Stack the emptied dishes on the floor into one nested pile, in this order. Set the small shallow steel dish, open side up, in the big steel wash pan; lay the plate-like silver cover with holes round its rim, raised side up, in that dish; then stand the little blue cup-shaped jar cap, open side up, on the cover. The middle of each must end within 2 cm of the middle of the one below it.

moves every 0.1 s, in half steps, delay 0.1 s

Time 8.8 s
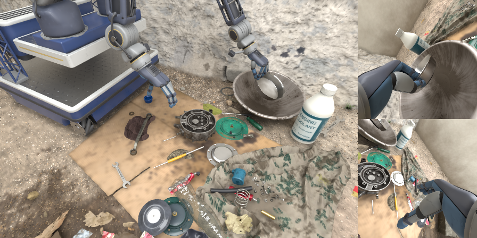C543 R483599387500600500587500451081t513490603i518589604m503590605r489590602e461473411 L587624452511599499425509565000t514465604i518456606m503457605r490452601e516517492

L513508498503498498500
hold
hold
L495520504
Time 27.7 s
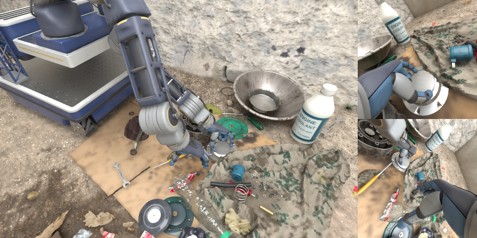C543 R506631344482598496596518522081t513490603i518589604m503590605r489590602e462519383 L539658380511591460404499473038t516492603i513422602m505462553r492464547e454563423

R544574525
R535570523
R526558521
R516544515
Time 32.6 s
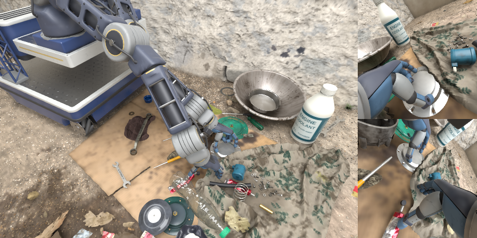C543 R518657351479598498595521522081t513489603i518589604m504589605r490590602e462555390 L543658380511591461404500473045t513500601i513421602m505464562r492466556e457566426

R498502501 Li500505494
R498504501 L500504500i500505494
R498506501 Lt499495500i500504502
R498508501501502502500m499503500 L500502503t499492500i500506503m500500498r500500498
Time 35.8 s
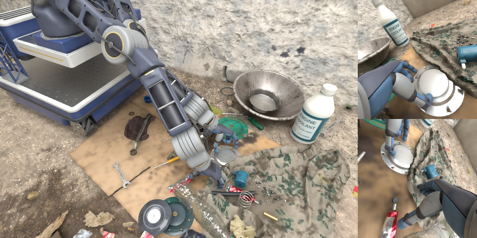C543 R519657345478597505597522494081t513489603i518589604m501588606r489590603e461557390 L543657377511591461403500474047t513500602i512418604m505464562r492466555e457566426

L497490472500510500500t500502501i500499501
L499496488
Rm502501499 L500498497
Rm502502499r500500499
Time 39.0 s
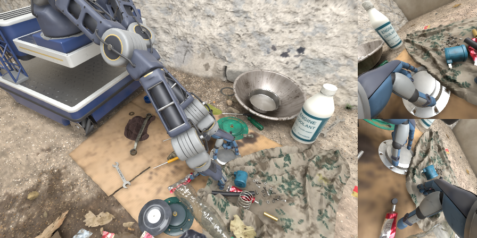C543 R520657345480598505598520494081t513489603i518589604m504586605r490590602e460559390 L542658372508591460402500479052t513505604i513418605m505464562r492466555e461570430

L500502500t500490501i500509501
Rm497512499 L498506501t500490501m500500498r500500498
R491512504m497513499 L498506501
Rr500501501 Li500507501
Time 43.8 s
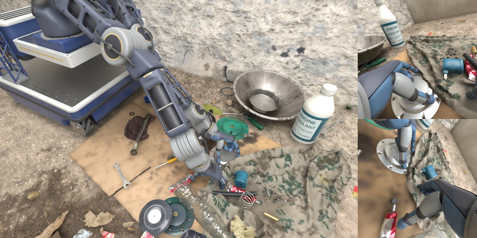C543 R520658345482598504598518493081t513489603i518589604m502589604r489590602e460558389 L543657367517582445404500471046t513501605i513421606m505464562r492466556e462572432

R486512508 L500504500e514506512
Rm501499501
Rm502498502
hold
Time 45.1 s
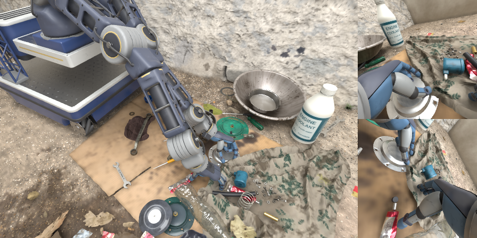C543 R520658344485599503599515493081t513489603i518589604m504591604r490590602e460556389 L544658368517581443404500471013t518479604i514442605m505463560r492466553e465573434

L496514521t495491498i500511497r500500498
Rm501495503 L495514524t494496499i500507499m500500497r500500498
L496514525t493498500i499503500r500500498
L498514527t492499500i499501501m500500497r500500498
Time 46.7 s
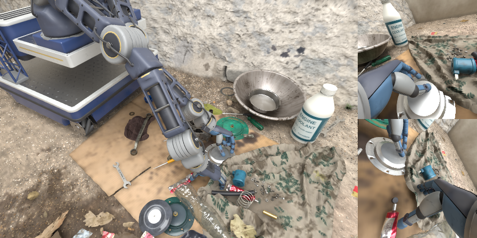C543 R520658345486599503599514493081t513489603i518589604m504590605r490590602e460556389 L543657374517581444404500471018t519482605i513440606m505464561r492466554e456569428

L496484498512526493500r500500501
Rm498495502 L497488500516530491500
L497492500516532491500e496498498
Rm497495503 L497492500516532491500
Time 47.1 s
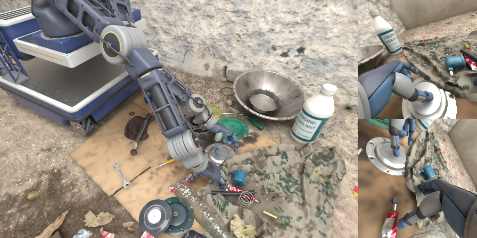C543 R520658345486599503599515493081t513489603i518589604m504590605r490590602e460556389 L542654374511586450401507491039t513496605i513425606m505464562r492466555e453568425

L497492500516532491500
L496492501516532491500
L497492502516532491500e506494498
L496494501517532492500e510486497
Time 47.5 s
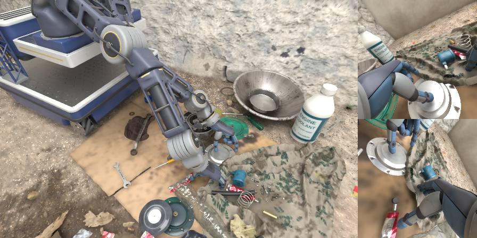C543 R520658345486599503599515494081t513489603i518589604m504590605r490590602e461556389 L541653374506591458402513515040t513497605i513425605m505464562r492466555e453568425

L497492500515532494500e513486498
L496494501514532492500e513488498
L496492498516532491500
L495494496516534491500e517486500
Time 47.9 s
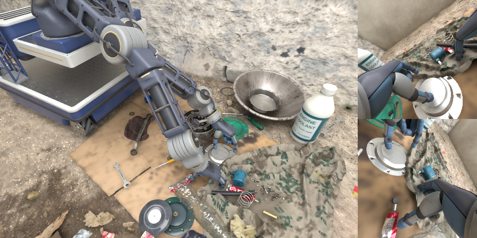C543 R520658345486599503599515494081t513489603i518589604m503590605r490590602e460556389 L540652374502595468410516540040t513497605i513425605m505464562r492466555e455565425

L494496499516534491500
L494496499516532491500e519484498
L494496499516532491500
L495496496514532492500e521484502
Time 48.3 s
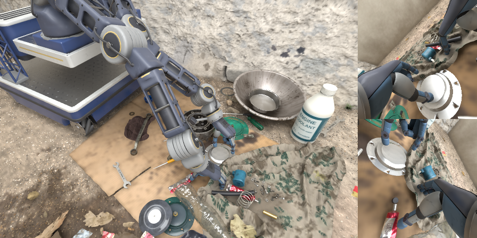C543 R520658345486599503599515494081t513489603i518589604m503590605r490590602e460556389 L539651374502598479423515562040t513497605i513425605m505464562r492466555e458562424

L496498498514532492500e522486503
L495496496513532490500e520486503
Rm498495502 L494498499512534489500e518490504
L495498496512534489500e519492506
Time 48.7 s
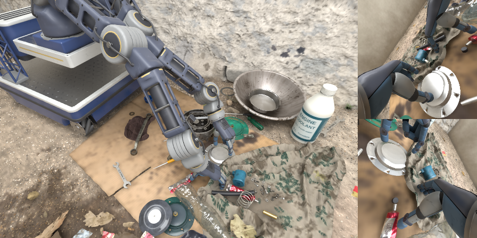C543 R520658345486599503599515494081t513489603i518589604m503590605r490590602e461556389 L538651374505599488441513580040t513497605i513425605m505464562r492466555e462559425

L495500496512534489500
L495500496512532489500
L495500496512532489500
L494500495512534489500
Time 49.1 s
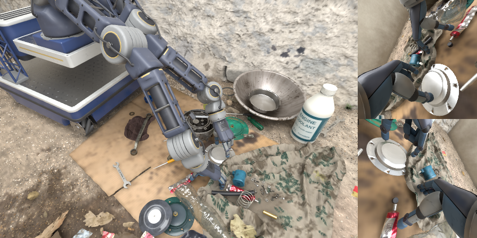C543 R520658345486599503599515494081t513489603i518589604m503590605r490590602e461556389 L537652374512599495464509593040t513497605i513425605m505464562r492466555e465559426

L493502498512534489500
L493502498512532489500e515500506
L495500496512532489500
L495500496512534489500
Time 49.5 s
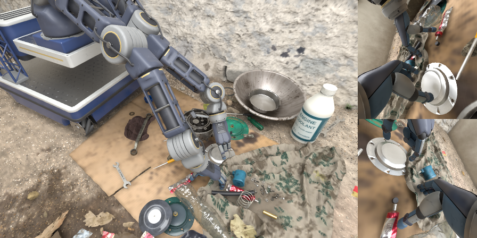C543 R520658345486599503599515494081t513489603i518589604m503590605r490590602e461556389 L536652373519598499488503599040t513497605i513425605m505464562r492466555e467560428

L492502496512534489500
L495502496512532489500
L495500496512532489500
L493502498512534489500
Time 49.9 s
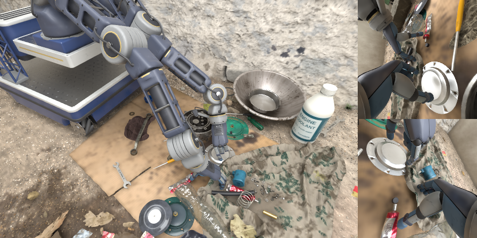C543 R520658345486599503599515494081t513489603i518589604m503590605r490590602e461556389 L535653372528596502513494599040t513497605i513425605m505464562r492466555e469561429

L495500496508526491500
L497500500505512496500
Rm498495503
L500498500500500500500
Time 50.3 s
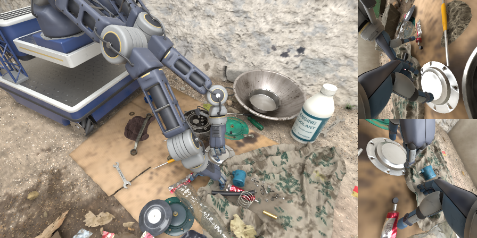C543 R520658345486599503599515494081t513489603i518589604m503590605r490590602e461556389 L534653372533594503527487595040t513497605i513425605m505464562r492466555e471562431

L500498500
L498504501
L494512499497500500500
L494518499
L497516500
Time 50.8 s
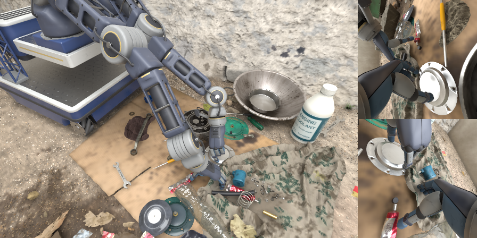C543 R520658345486599503599515494081t513489603i518589604m503590605r490590602e461556389 L534655372533594502527488595040t513497605i513425605m505464562r492466555e471563432

L500514500
L500510500
L502508503
L503506508
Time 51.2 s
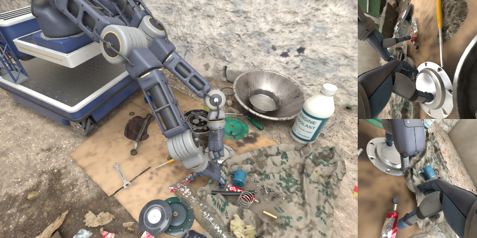C543 R520658345486599503599515494081t513489603i518589604m503590605r490590602e461556389 L534658372533594502528489595040t513497605i513425605m505464562r492466555e473566435

L505506514t500496500i500505500
L506506518t501489500i501512500m500500498r500500498
L506506518t502483499i501519499m500500497
L507506520i502518500r500500497
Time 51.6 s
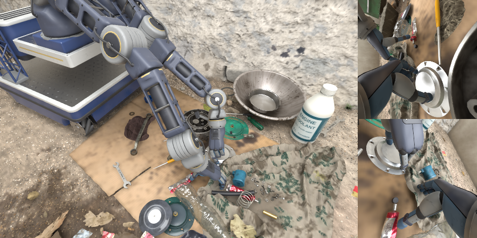C543 R520658345486599503599515494081t513489603i518589604m503590605r490590602e460556389 L535658373533594501528489595038t511494605i512424605m505464561r492466554e473566435

L506508521t502491500i501513500m500500497
L508508524i502512500m500500497r500500498
L509510526t502501500i501511500r500500498
L509510526t502503500i501510500m500500497r500500498
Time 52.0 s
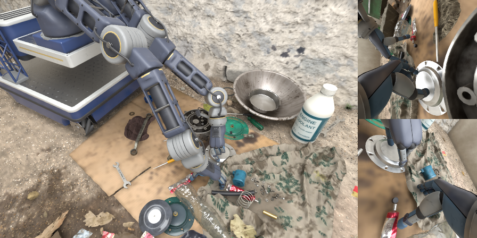C543 R520658345486599503599515494081t513489603i518589604m503590605r490590602e460556389 L535657375533595501528490595027t510484604i512425605m506464557r492466552e473565434

Rm497495503 L508510524t502505500i501510500m500499499r500499498
Lt502506501i501510501r500499500
Lm500500502
Lt502505501i501511501m500500503r500500502
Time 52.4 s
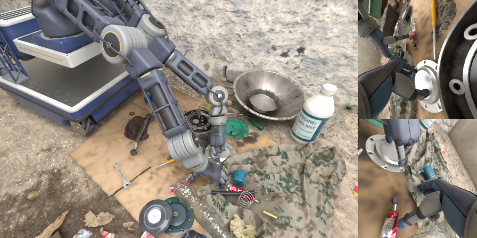C543 R520658345486599503599514494081t513489603i518589604m503590605r490590602e461556389 L536658377533595500528490595033t510487604i511420604m505463556r492465550e472565433

Rm498496503 Lr500500502
L506508518m500500502r500500502
L510510523t503503500m500500502r500500502
Rm498496502 L511510524i502512501
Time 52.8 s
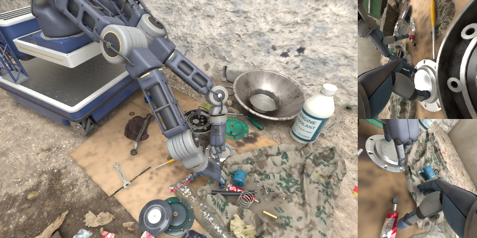C543 R520658345486599503599514494081t513489603i518589604m503589606r490590602e461556389 L536658377533595501528490595037t510490605i511418604m505463559r492465552e472564433

L510512527
L512510529m500500501
L512510529r500501501e511496504
L510508527e511492504
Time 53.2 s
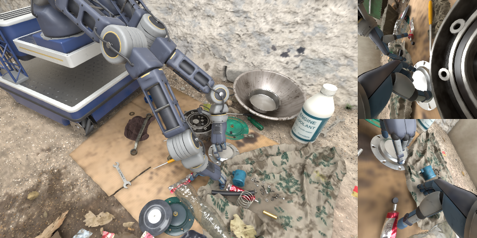C543 R520658345486599503599514494081t513489603i518589604m503590605r490590602e461556389 L537658380533595500528490595041t513492605i511413603m505463561r492466553e473564433

L509508528t500504500i502514503m500500502r500501502e510494503
L509508526i502516503
Lt500504500i503519504r500500501
Rm498497502 Li503521504
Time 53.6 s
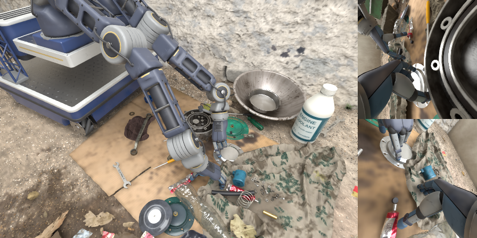C543 R520658345486599503599515494081t513489603i518589604m503590605r490590602e460556389 L539658383532595500528491595044t513495605i511414603m505463562r492467555e474562434

Lt500501500i503523503
Li503524502
Li503525501
Li503526501
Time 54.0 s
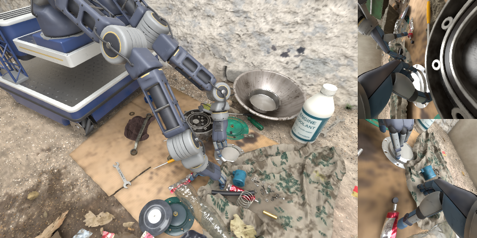C543 R520658345486599503599515494081t513489603i518589604m503590605r490590602e460556389 L538658382532595499528491595044t513496605i512417604m505463563r492467556e475562434

Li503526500
Li502525500
hold
Li500498500
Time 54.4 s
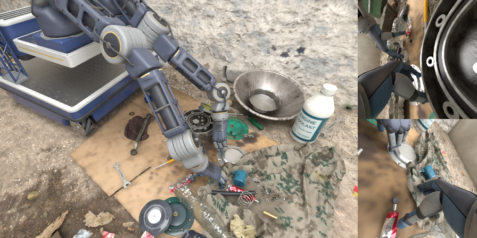C543 R520658345486599503599515494081t513489603i518589604m503590605r490590602e460556389 L539659384533595501528490596032t513496605i514441605m505463563r492467556e475563434

Rm497497502 Li499493500
Li499490501
Li499488501
Li499486501
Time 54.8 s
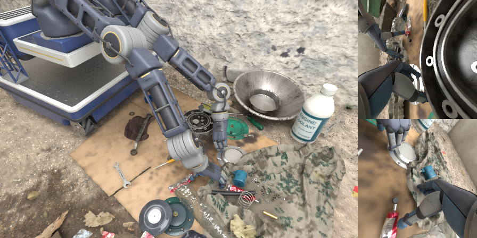C543 R520658345486599503599515494081t513489603i518589604m503590605r490590602e460556389 L539659384533594502527489596033t513496605i514439605m505463563r492467556e475563434

Li499485500
Li499484499
Li500485499
Li500487499
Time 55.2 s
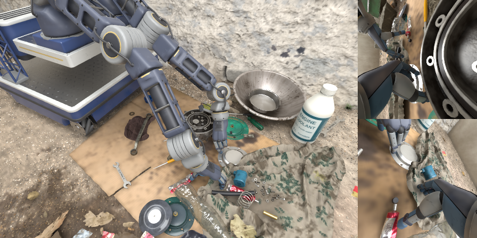C543 R520658345486599503599515494081t513489603i518589604m503590605r490590602e460556389 L539659384533594502527489596038t513496605i512429605m505463563r492467556e475562434

Li501489499
hold
hold
Rm498496502
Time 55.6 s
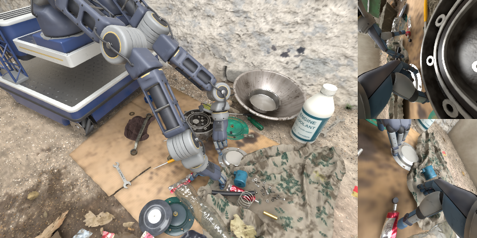C543 R520658345486599503599515494081t513489603i518589604m503590605r490590602e460556389 L539659384533594501527489596042t513497605i512422605m505463563r492467556e475563434

R480516507t500509501i500491501m499489501r500489500 L496502498i501495499
R485504506t500512501i500488501m500487500r500487500 L495502494i501496499
R490492507t500515501i500487501m500486501r500487500 L493504490i502497499
R499482508502502506500t500512500i500489500m501486501r500487500 L492504489
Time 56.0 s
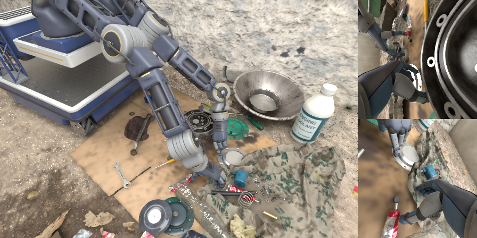C543 R519658345484599504598517494069t513499605i518579605m503583605r490581602e461555389 L539659383533594501527489596041t513497605i512423605m505463563r492467556e475563434

R511478512500504497500t500505500i500495500m500488500r500494501 L492504489
R523484520499506488500t500504500i500497500m500495500r499494500
R529494528499506486500t500503500i500497500m500495500
R533498530500508483500t500507500i500496500m500499500r500495500 Li502493500
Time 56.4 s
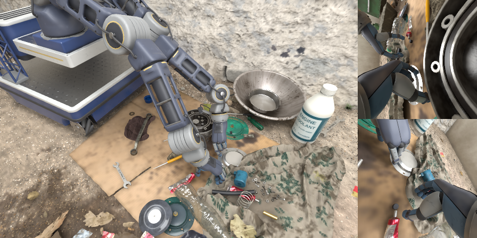C543 R522655348488599504599512490051t513507605i518572606m503571605r489571602e464550390 L538659382533594501527489596040t513497605i512426605m505463563r492467556e474563434

R532500529498508481500t500501500i500499500m500498500r500499500
R528502527497508482500t500509499i500495499m500496499r500495500
R521508522498506487500t500499500i500500499m500499500r500501500
R512516513500502493500i500501500
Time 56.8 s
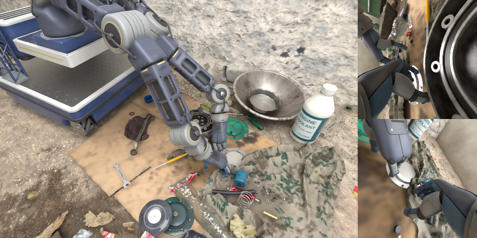C543 R529656354501600503599500485041t513514604i517566605m503568605r489567602e464547389 L538659382533594501527489596039t513496605i513426605m505463563r492467556e474563434

R505522506 Li501493500
R501518502i500502501
R500514500
Ri501502500
